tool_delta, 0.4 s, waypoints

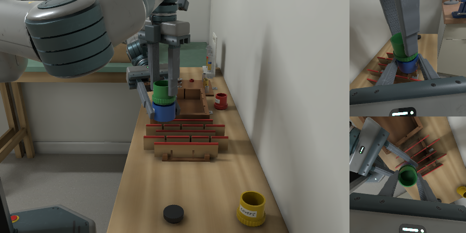R -27 271 774, 0 100 0, 74 0 -68, 52. L -27 335 771, 31 41 -86, -94 0 -34, 58. Base. Camera 427, 0 41 91, 100 0 0

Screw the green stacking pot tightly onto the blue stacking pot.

R500500507500500537497 L500500500500500500494 B500500500
